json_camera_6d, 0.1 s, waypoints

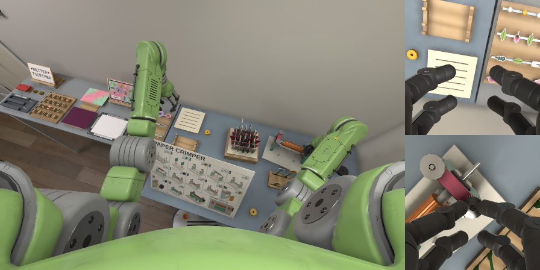R 509 95 782, 9 44 89, 37 82 -44, 10, tips 18 -12 146, 18 13 146, -18 13 146, -18 -13 147. L -159 -130 740, 0 47 88, -99 -14 7, 34, tips 19 25 147, 18 -25 147, -18 -24 146, -18 25 147. Base. Head 0 62. Camera 858, 0 -47 -88
{"right": {"position": [0.509, 0.095, 0.782], "rotation": [0.924, -0.371, 0.090, 0.371, 0.816, -0.443], "gripper": 0.010, "thumb": [0.018, -0.012, 0.146], "index": [0.018, 0.013, 0.146], "middle": [-0.018, 0.013, 0.146], "ring": [-0.018, -0.013, 0.147]}, "left": {"position": [-0.159, -0.130, 0.740], "rotation": [-0.154, 0.873, -0.463, -0.988, -0.136, 0.072], "gripper": 0.034, "thumb": [0.019, 0.025, 0.147], "index": [0.018, -0.025, 0.147], "middle": [-0.018, -0.024, 0.146], "ring": [-0.018, 0.025, 0.147]}, "base": [0.000, 0.000, 0.000], "head": [0.000, 1.081]}

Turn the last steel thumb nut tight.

{"right": {"position": [0.509, 0.086, 0.790], "rotation": [0.921, 0.304, -0.244, -0.380, 0.839, -0.389], "gripper": 0.011, "thumb": [0.019, -0.013, 0.147], "index": [0.018, 0.013, 0.147], "middle": [-0.018, 0.013, 0.146], "ring": [-0.018, -0.013, 0.146]}, "left": {"position": [-0.158, -0.130, 0.740], "rotation": [-0.154, 0.872, -0.464, -0.988, -0.136, 0.072], "gripper": 0.032, "thumb": [0.019, 0.025, 0.146], "index": [0.018, -0.025, 0.147], "middle": [-0.018, -0.024, 0.146], "ring": [-0.018, 0.024, 0.147]}, "base": [0.000, 0.000, 0.000], "head": [0.003, 1.079]}
